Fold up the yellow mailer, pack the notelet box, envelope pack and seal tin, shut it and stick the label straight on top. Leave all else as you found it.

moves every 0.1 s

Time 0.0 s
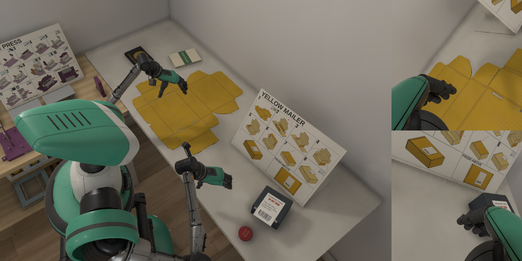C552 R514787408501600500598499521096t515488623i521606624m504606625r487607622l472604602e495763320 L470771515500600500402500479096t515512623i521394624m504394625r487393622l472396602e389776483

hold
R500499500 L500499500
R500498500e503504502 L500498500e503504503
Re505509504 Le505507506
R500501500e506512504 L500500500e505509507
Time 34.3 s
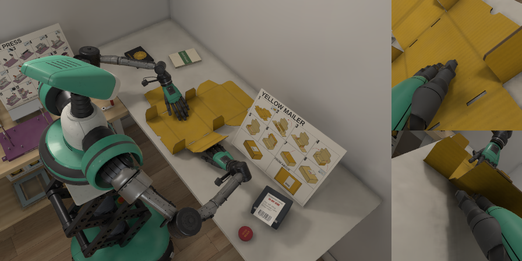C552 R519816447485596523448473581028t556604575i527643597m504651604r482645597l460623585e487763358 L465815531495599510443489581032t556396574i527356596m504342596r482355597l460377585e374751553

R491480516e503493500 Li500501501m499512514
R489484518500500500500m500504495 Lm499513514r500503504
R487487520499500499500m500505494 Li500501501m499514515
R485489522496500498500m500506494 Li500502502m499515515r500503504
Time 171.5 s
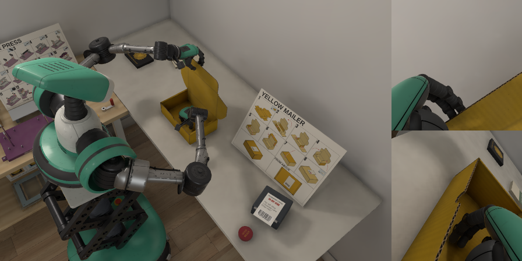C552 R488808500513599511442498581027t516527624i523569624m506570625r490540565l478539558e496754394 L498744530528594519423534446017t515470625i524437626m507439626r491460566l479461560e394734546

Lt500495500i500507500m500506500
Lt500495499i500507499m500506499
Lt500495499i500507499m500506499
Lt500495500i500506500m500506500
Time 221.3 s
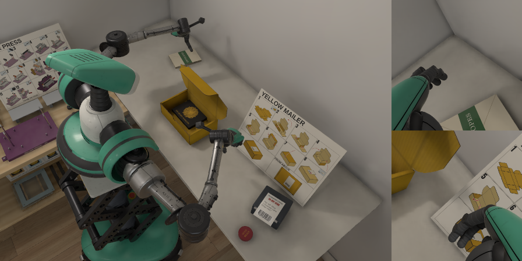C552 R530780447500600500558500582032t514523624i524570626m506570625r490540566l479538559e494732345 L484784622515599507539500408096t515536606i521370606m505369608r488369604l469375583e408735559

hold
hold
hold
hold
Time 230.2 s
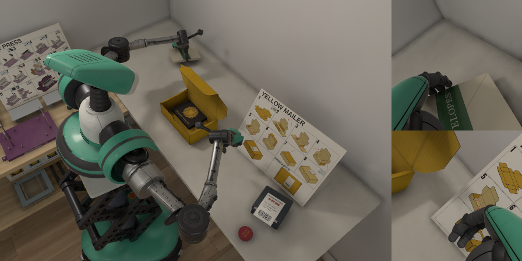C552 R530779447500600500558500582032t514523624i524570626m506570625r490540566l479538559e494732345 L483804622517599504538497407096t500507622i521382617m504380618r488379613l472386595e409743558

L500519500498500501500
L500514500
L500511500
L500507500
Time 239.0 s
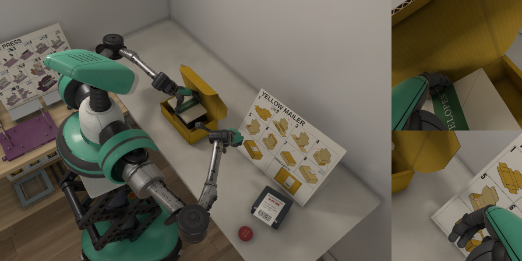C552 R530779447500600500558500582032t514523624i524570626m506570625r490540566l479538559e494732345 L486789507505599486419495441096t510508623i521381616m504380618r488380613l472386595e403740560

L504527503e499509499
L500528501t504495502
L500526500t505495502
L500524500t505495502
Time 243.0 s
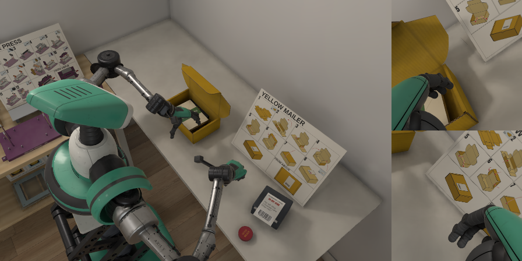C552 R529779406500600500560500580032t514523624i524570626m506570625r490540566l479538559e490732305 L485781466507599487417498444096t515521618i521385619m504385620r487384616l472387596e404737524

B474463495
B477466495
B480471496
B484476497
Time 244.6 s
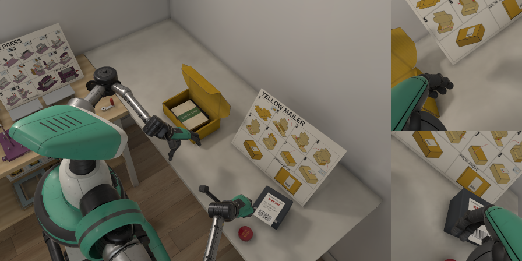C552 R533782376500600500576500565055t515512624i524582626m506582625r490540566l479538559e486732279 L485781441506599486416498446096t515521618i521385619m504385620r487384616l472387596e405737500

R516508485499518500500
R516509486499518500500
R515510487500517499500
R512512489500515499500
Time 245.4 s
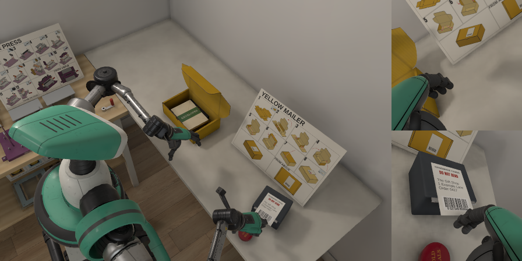C552 R544795366500600500597500523084t515497624i524597626m506596625r490540566l479538559e488735281 L485781441506599486416498446096t515521618i521385619m504385620r487384616l472387596e405737500

R500524500500508499500
R499515500
R499505500500501500500
hold
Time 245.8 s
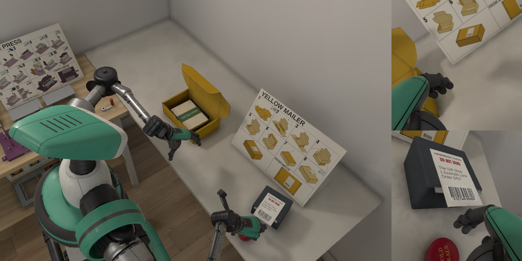C552 R544802366500600500599500516084t515497624i524597626m506596625r490540566l479538559e489738282 L485781441506599486416498446096t515521618i521385619m504385620r487384616l472387596e405737500

R500499500
R500500500t500503500i500499500m500497500
R500507501t500508500i500493500m500491500
R500516501t500512500i500490500m500488500
R500519501t500511500i500490500m500488500
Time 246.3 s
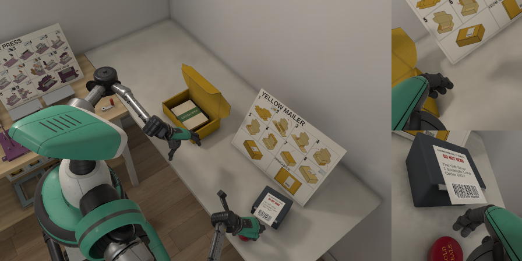C552 R544805366500600500599500516069t515505625i524590626m506588625r490540566l479538559e490739283 L484781441506599486416498446096t515521618i521385619m504385620r487384616l472387596e405737500

R499517500t500511500i500490500m500489500
R500510500t500508500i500490500m500495500
Rt500503500i500496500m500496500
Rt500497500i500495500m500501500
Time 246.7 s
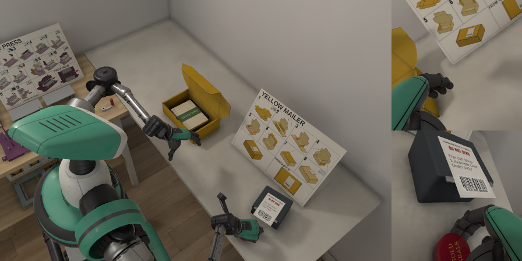C552 R544809366501600501599499516052t515513625i524581626m506580625r490540566l479538559e490740284 L484781441506599486416498446096t515521618i521385619m504385620r487384616l472387596e405737500

Rt500501500i499499500m500498500
Rt500508499i499497499m500496499r500500498l500501499
Rt501514498i499493499m500493499r500500497l501500497
Rt501514498r500500497l501500497
Rt501514498i500492499m500491498r500500497l501501497
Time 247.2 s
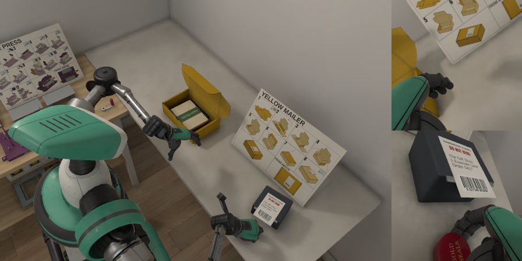C552 R544809366501600501599499516049t515515624i524580625m506579625r490540563l479539556e490740284 L484781441506599486416498446096t515521618i521385619m504385620r487384616l472387596e405737500

Rr500500497l501500497
Rt500514498r500500497l500500498
Rr500500497l500500498
hold
Rm500491499r500501497l500501498
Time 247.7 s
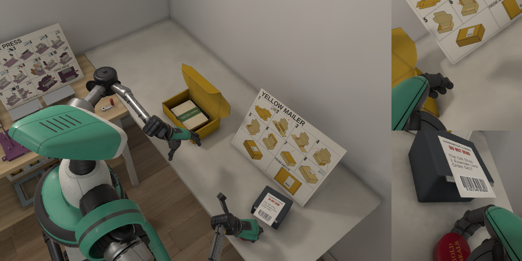C552 R544809366501600501599499516049t515515624i524579625m506578625r490540559l479539553e490740284 L484781441506599486416498446096t515521618i521385619m504385620r487384616l472387596e405737500

hold
hold
R499500499r499501499l500501499
R499497499
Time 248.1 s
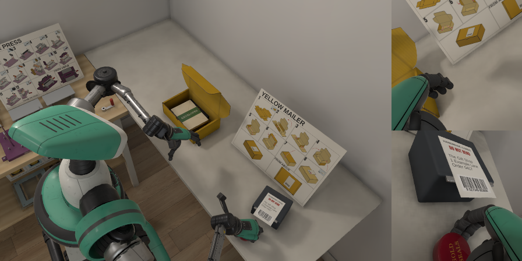C552 R544809366501600501599499516049t515515624i524579625m506578625r490541557l479540551e490740284 L484781441506599486416498446096t515521618i521385619m504385620r487384616l472387596e405737500

R499491500
R500484500500498500500r500502499l500501500
R500474500500495500500
R500465500500492500500
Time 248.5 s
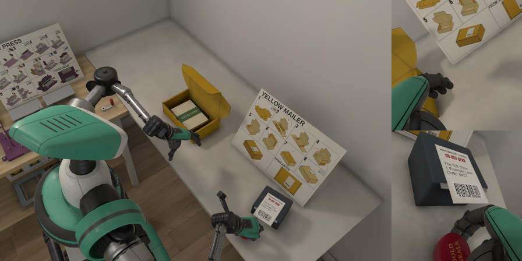C552 R544803366500600500598500519049t515515624i524579625m506578625r490543556l478542551e489738282 L485781441506599486416498446096t515521618i521385619m504385620r487384616l472387596e405737500

R500460500500491500500
R500460501500492500500
R500460501500492500500
R501463500500492501500
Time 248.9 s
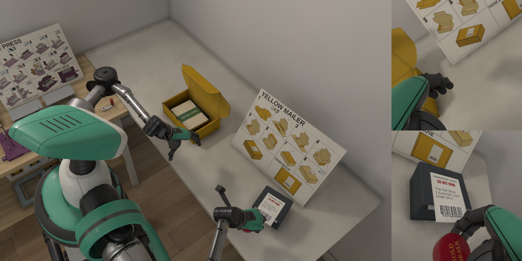C552 R544785366501600500595499531049t515515624i524579625m506578625r490543556l478542551e486733279 L485781441506599486416498446096t515521618i521385619m504385620r487384616l472387596e405737500

R500477500500495501500
R500492500500498500500
hold
hold
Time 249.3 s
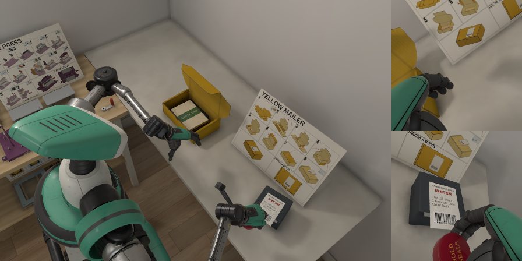C552 R544780366500600500593500536049t515515624i524579625m506578625r490543556l478542551e486732279 L485781441506599486416498446096t515521618i521385619m504385620r487384616l472387596e405737500

hold
B502507503
B506520507
R499499503 B509534511
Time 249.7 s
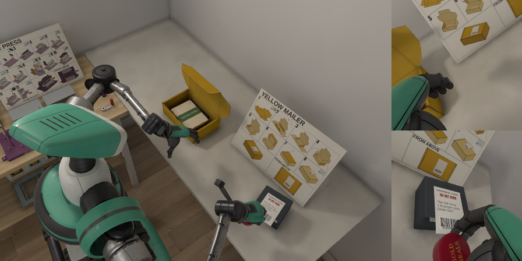C552 R543780372500600501593500537049t515515624i524579625m506578625r490543556l478542551e486732283 L483781446506599487417498445096t515521618i521385619m504385620r487384616l472387596e403737504

B512545515
B514553518
B515557520
B515557520
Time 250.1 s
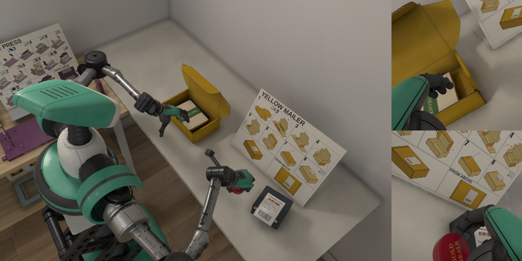C552 R536780405500600500591500542049t515515624i524579625m506578625r490543556l478542551e484732310 L471781476507599487420498440096t515521618i521385619m504385620r487384616l472387596e390737526

B515554518
B513548516
B510538513
B507524509
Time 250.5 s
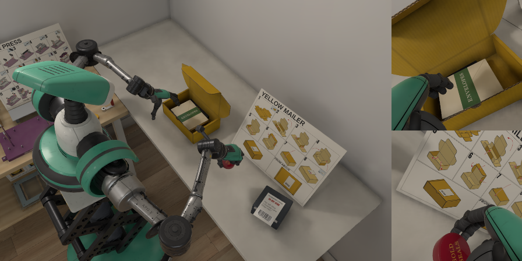C552 R529779430500600500589500546049t515515624i524579625m506578625r490543556l478542551e482732334 L462781498508599487423498437096t515521618i521385619m504385620r487384616l472387596e377737545

B503510504
hold
hold
hold
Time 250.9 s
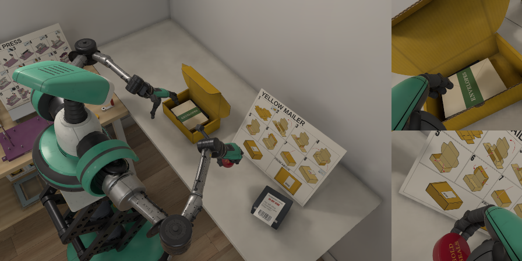C552 R529780430500600500589500546049t515515624i524579625m506578625r490543556l478542551e481732337 L461781498508599487423498436096t515521618i521385619m504385620r487384616l472387596e375737548

hold
hold
Lt500499501i500501501r500502501
Rt502515498m500491497 Lt500497502i501504503m500503502r500518503l500508505
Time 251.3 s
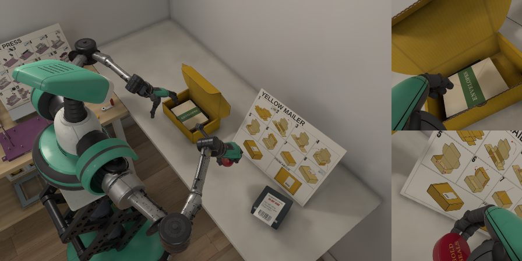C552 R529780431500600500589500547049t515515624i524579625m506578625r490543556l478542551e481732337 L461781499508599487423498436096t515521618i521386619m504385620r487386617l472388596e375737548

Lt500493504i502509505m501506504r501557492l503539511
Lt500491505i502510505m502508505r502570462l506567491
Li501505502r502547452l506560462
Lt500497502r501516466l503529456
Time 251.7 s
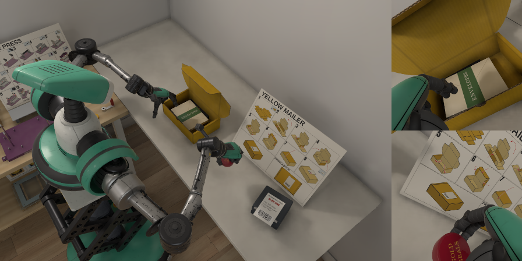C552 R529780431500600500589500547048t516514624i524578625m506577625r490543556l478542551e481732337 L461781499508599487423498436096t515512623i523395624m506393625r489459576l478461576e375737548

Ll500504475
Lr501500497l500499491
R498499503 L499499503t500496501i500507501m500503500r501500495l501500497
R489499518t500515498m500492498 L495496518498500498500t500490501i500513501m500509500
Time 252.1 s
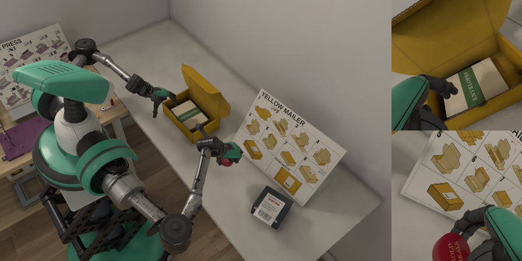C552 R528780432500600500589500546048t516514624i524578625m506577625r490543556l478542551e481732338 L461781500508599487423498437096t515509624i523400625m506395625r490460568l479461560e375737548

R479498535500499500500 L492493533497501497500t500489501i500516501m500512500
R473498544500498500500 L489492542496501496500t500488500i500514500m500512500
R473498545499498500500 L489492544496501496500t500488500i500513500m500512500
R473498544 L489492543496501496500t500488500i500513500m500512500
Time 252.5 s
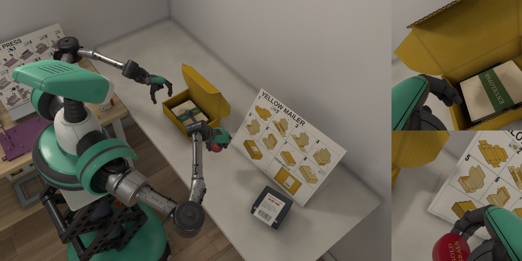C552 R517779450500600500587500548049t516514624i524578625m506577625r490543556l478542551e491739351 L457777517513597481422498438063t515493624i523419625m506412625r490460566l479461560e356735549

R474498543500498500500e518513543 L490491542496501496500t500487500i500507500m500512500
R474498543e515511544 L490491542497501496500t500489500i500505500m500512500
R474499543500498500500e513508547 L490491542497501496500t500499500i500502500m500501500
R474500543500498500500 L489493542496500497500t501492499i500508499m500504499r500500498l500500498
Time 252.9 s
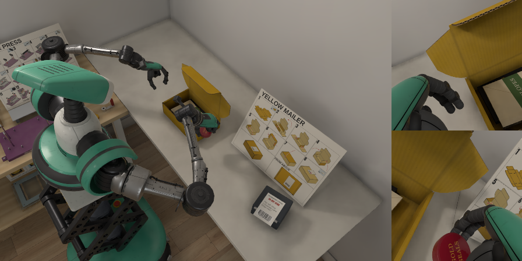C552 R508779467500600500586500550049t516514624i524578625m506577625r490543556l478542551e498744370 L454774533518596476421499439044t515483625i523425625m506423625r490460566l479461560e342733547

R476500543500498499500 L489492542496500497500t500498500i500501500m500504500r499500500l500500499
R477501542500497500500 L490491542496501496500t500497500
R478502542501497500500 L491492539497501496500t500493499i500502500m500503500r500499500
R479503541501496500500 L494495524t499500500i500499500m501500500r501500500l500500501
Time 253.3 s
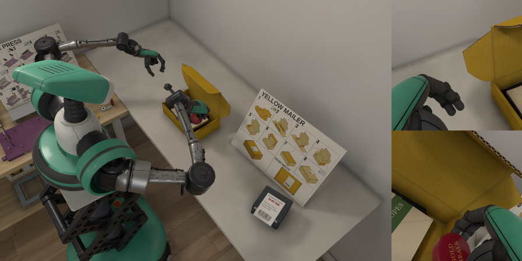C552 R498779486500600500584500554049t516514624i524578625m506577625r490543556l478542551e499748391 L450771550522593470420500440036t515478624i523428625m506427625r490460566l479461559e334732544

R480503541500496500500t499515498 L498498508499500499500t500502500m500500501
R481503541501496500500e492499540 L500500500m500499500
R482505540501496499500e490498537
R487510535501497499500e490501531 Lr499500500
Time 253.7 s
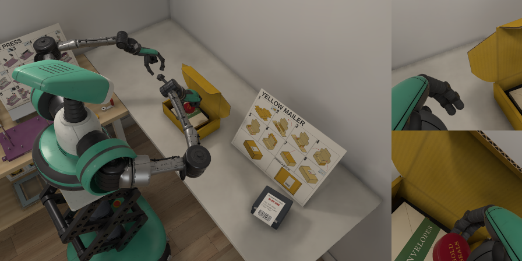C552 R489781505500600499581500559049t515514624i524578625m506578625r490543556l478542551e496748409 L450771553523593470420500440038t515480624i523426625m506426625r491460566l479461560e334731544

R493517529501498500500
R500524520 Lm500501500
R504529513
R504529505
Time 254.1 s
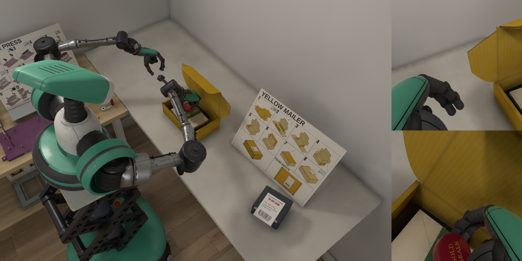C552 R489792514500600500580500560049t515514624i524578625m506578625r490543556l478542551e492751416 L450771553523593470420500440038t515480624i523426625m506427625r490460566l478461560e334732544

R501526501
R500521499
R500516499
R501508499
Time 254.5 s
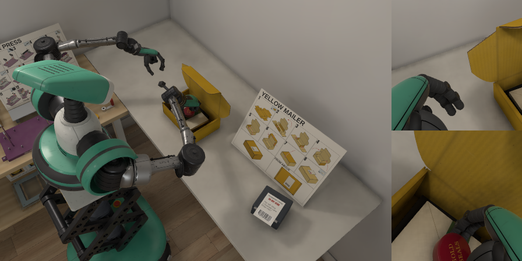C552 R489801514500600500580500560048t515514624i524578625m506578625r490543556l478542551e491756415 L450771552523593470420500440038t515480624i523426625m506427625r490460566l478461560e334732544

hold
R500501500
Rt502515498i499494500
Rt501511499i499495500m500493499
R500500500t500504500i500498500m500498500
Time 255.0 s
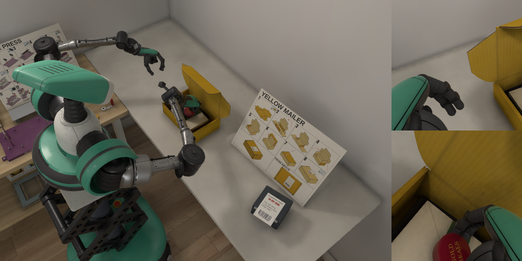C552 R489800514500600500580499560049t515514624i524578625m506578625r490543556l478542551e490756415 L450771552523593470420500440038t515480624i523426625m506427625r490460566l478461560e334732544

Rt499500500i500501500m500501500
Rt500499500i500502500
Rt500499500i500502500m500502500
Rt500498500i500503500m500503500
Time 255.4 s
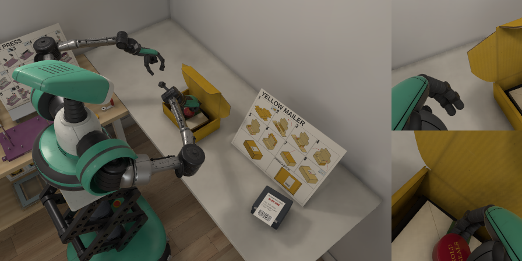C552 R489800514500600500580500560052t515512624i524580625m506579625r490543556l478542551e490756415 L450771552523593470420500440038t515480624i523426625m506427625r490460566l478461560e334732544

Rt500495500i500507500m500506500r500499501l500499501
Rt500495500i500509500m500508500r500500503l500500503
Ri500508500m500508500r500499504l500499504
Ri499505500r500496505l501497504
